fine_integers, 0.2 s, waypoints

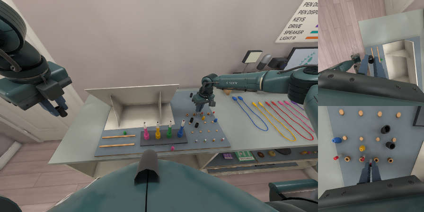R 540 -289 62, 0 0 -100, -26 97 0, 7. L 344 271 328, 11 23 -97, 91 -42 0, 16. Base. Head -4 46. Camera 110 -6 556, 70 -5 -71, -8 -100 0
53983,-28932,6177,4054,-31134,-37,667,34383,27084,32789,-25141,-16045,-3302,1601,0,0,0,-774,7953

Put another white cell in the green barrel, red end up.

53892,-28826,7377,4047,-31132,-46,397,34379,27084,32791,-25141,-16046,-3303,0,3,3,1,-753,7953
